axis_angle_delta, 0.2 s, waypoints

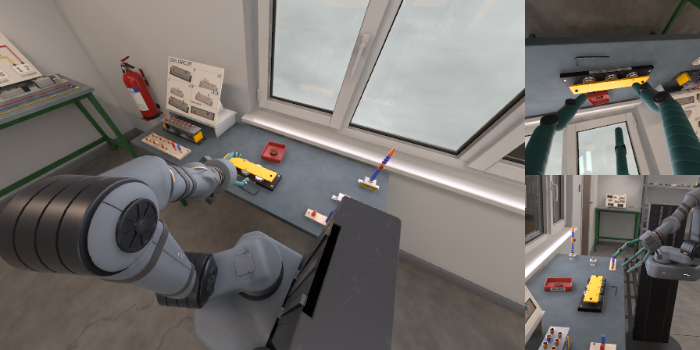R 313 -251 156, 23 -72 -65, 76 55 -34, 100. Base. Head -59 49. Camera -20 102 669, 34 -56 -75, -86 -51 0

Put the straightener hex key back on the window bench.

done
